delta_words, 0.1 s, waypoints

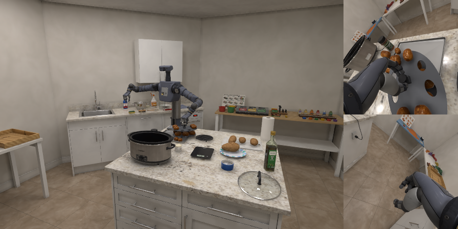R -586 427 2631, 0 100 1, -50 0 -87, 22, tips 15 21 124, 15 73 126, 7 43 74, -10 40 66, -21 39 59. L 137 587 2070, 0 100 0, 92 -1 39, 27, tips 17 -26 124, 24 -68 125, 6 -68 125, -10 -42 56, -22 -42 51. Base. Camera 715, 0 22 97, 100 0 0

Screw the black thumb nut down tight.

R right 1 up 1 away 1 ccw 1 open 1t500500500i500500500m500500500r500500500l500500499 L right 1 up 1 away 2 ccw 32 open 3t500501500i500498500m500498500r500500501l501501501 B500500500
